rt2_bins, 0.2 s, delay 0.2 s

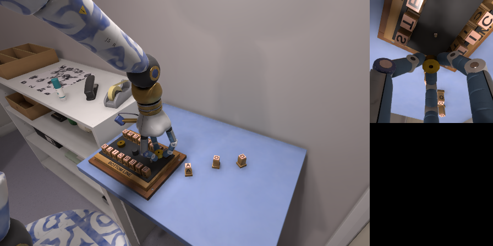R 433 72 80, 0 -1 -100, 100 -2 0, 20, tips 0 -19 146, 16 9 146, -15 9 146. Base. Camera 131 -263 510, 64 49 -60, 57 -82 -6

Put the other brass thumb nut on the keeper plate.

0 127 131 127 128 128 129 245 128 128 128 128 128 128 128 128 128 128 128 128
